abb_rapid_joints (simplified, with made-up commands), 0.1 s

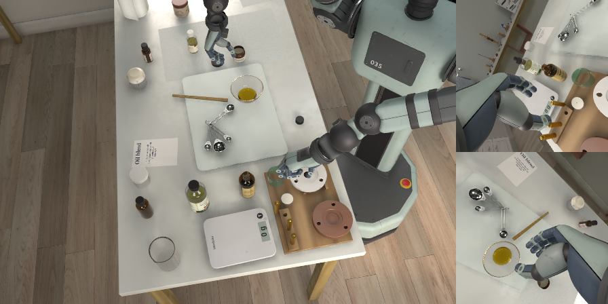R joints 155 7 -60 121 -26 -33 13, 299 -438 211, -28 49 -83, 50 -66 -56, 32, tips 13 17 104, 18 61 106, 3 61 105, -10 62 102. L joints 131 9 50 102 24 -6 -50, 502 -40 199, 9 8 -99, -55 84 2, 47, tips 13 -10 104, 20 -70 105, 5 -71 105, -9 -34 55. Torso joints 684. Base. Camera 977 201 1196, -36 -37 -86, -63 78 -7
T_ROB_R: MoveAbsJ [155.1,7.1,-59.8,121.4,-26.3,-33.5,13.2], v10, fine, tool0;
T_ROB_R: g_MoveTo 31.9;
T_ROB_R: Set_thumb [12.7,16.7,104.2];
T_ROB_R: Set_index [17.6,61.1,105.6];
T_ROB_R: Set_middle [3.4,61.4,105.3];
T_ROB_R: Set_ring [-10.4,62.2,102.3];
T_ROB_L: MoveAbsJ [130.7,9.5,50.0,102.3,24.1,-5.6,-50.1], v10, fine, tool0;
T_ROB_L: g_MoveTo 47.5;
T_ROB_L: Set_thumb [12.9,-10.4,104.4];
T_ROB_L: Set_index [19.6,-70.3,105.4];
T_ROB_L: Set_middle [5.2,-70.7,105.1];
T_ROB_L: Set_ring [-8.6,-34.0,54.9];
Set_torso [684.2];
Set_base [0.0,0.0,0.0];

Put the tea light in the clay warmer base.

T_ROB_R: MoveAbsJ [155.2,7.1,-59.9,121.3,-26.3,-33.6,13.2], v10, fine, tool0;
T_ROB_R: g_MoveTo 32.2;
T_ROB_R: Set_thumb [12.8,16.0,104.5];
T_ROB_R: Set_index [17.6,61.3,105.6];
T_ROB_R: Set_middle [3.4,60.8,104.8];
T_ROB_R: Set_ring [-10.4,62.1,102.3];
T_ROB_L: MoveAbsJ [125.3,7.7,47.2,101.2,18.2,-2.2,-60.6], v300, fine, tool0;
T_ROB_L: g_MoveTo 49.7;
T_ROB_L: Set_thumb [12.9,-8.1,104.5];
T_ROB_L: Set_index [19.6,-70.4,105.4];
T_ROB_L: Set_middle [5.2,-70.9,105.3];
T_ROB_L: Set_ring [-8.6,-34.0,55.9];
Set_torso [683.2];
